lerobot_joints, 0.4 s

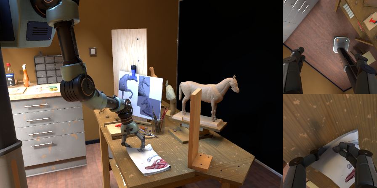R joints -10 12 77 -3 -62 73, 343 -377 798, 9 -24 -97, 35 -90 25, 35, tips 0 -21 142, 12 31 146, -12 32 146. L joints 14 125 137 -55 75 -52, 313 328 1378, 0 0 -100, 0 -100 0, 126, tips 0 75 145, 12 -74 147, -12 -74 147. Torso joints 939. Camera -561 -846 1353, 87 42 -25, 43 -90 -1
{"right_j1.pos": -10.3, "right_j2.pos": 11.6, "right_j3.pos": 77.1, "right_j4.pos": -2.7, "right_j5.pos": -62.0, "right_j6.pos": 72.9, "right_grip.pos": 28, "right_thumb_x.pos": 0.0, "right_thumb_y.pos": -20.8, "right_thumb_z.pos": 141.5, "right_index_x.pos": 11.5, "right_index_y.pos": 31.4, "right_index_z.pos": 146.2, "right_middle_x.pos": -11.5, "right_middle_y.pos": 31.6, "right_middle_z.pos": 146.1, "left_j1.pos": 13.8, "left_j2.pos": 125.2, "left_j3.pos": 137.5, "left_j4.pos": -55.1, "left_j5.pos": 75.5, "left_j6.pos": -51.5, "left_grip.pos": 100, "left_thumb_x.pos": 0.0, "left_thumb_y.pos": 75.2, "left_thumb_z.pos": 145.4, "left_index_x.pos": 11.5, "left_index_y.pos": -74.1, "left_index_z.pos": 146.5, "left_middle_x.pos": -11.5, "left_middle_y.pos": -74.1, "left_middle_z.pos": 146.5, "t1.pos": 939.2}

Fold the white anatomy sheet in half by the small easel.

{"right_j1.pos": -10.0, "right_j2.pos": 11.2, "right_j3.pos": 76.1, "right_j4.pos": -3.1, "right_j5.pos": -61.5, "right_j6.pos": 73.0, "right_grip.pos": 51, "right_thumb_x.pos": 0.0, "right_thumb_y.pos": -48.8, "right_thumb_z.pos": 146.2, "right_index_x.pos": 11.5, "right_index_y.pos": 33.0, "right_index_z.pos": 146.4, "right_middle_x.pos": -11.5, "right_middle_y.pos": 33.1, "right_middle_z.pos": 146.2, "left_j1.pos": 13.5, "left_j2.pos": 125.7, "left_j3.pos": 137.3, "left_j4.pos": -54.8, "left_j5.pos": 75.2, "left_j6.pos": -51.8, "left_grip.pos": 100, "left_thumb_x.pos": 0.0, "left_thumb_y.pos": 75.2, "left_thumb_z.pos": 145.4, "left_index_x.pos": 11.5, "left_index_y.pos": -74.1, "left_index_z.pos": 146.5, "left_middle_x.pos": -11.5, "left_middle_y.pos": -74.1, "left_middle_z.pos": 146.5, "t1.pos": 938.6}
